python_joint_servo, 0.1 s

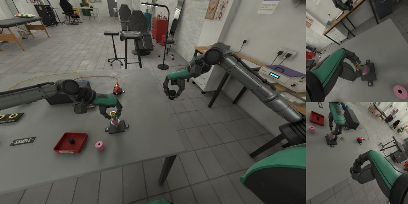R joints 42 66 -19 118 78 -78 2, 480 -254 996, 0 -1 -100, 82 58 0, 23, tips 15 27 124, 24 64 125, 6 65 125, -10 43 56, -22 42 51. L joints 97 37 -101 90 109 -44 -32, 527 19 887, 1 -3 -100, -24 97 -3, 21, tips 15 -29 124, 24 -66 126, 6 -65 125, -10 -42 57, -22 -41 51. Torso joints 233. Base. Head -20 34. Camera 143 -30 1292, 69 -28 -67, -33 -94 5
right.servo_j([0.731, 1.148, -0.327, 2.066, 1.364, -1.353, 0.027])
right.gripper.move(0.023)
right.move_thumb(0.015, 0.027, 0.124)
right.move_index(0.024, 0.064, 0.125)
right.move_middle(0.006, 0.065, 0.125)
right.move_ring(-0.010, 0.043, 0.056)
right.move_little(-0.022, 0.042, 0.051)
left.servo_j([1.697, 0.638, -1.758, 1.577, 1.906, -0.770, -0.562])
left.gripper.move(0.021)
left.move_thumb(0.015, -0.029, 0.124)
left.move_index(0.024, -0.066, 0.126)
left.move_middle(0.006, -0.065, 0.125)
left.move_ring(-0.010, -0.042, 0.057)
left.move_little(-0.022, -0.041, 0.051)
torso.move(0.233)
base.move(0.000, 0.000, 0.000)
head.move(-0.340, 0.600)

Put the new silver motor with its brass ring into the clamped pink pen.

right.servo_j([0.731, 1.148, -0.327, 2.067, 1.364, -1.353, 0.028])
right.gripper.move(0.008)
right.move_thumb(0.016, 0.040, 0.121)
right.move_index(0.023, 0.059, 0.124)
right.move_middle(0.006, 0.058, 0.122)
left.servo_j([1.753, 0.675, -1.766, 1.645, 1.865, -0.768, -0.437])
left.gripper.move(0.046)
left.move_thumb(0.015, -0.016, 0.124)
left.move_index(0.023, -0.079, 0.126)
left.move_middle(0.006, -0.078, 0.125)
left.move_ring(-0.010, -0.040, 0.064)
left.move_little(-0.021, -0.039, 0.057)
